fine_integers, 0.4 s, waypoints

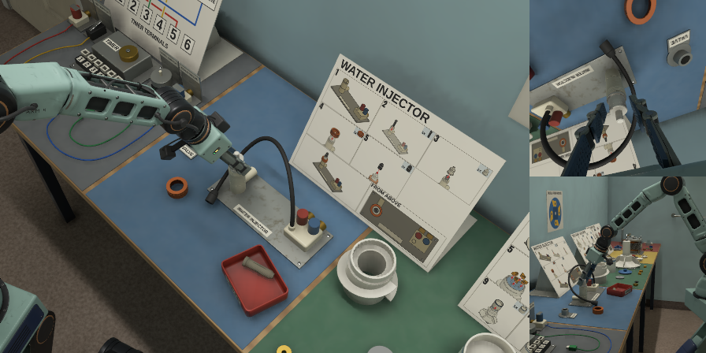R 540 -321 121, 40 -24 -88, 54 84 1, 48. Base. Camera -175 -672 1149, 55 21 -81, 37 -93 0
53967,-32121,12058,7567,25555,-1705,4759,0,0,0

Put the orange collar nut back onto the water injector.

50328,-28622,13122,6841,27080,-1276,5055,12,-7,0
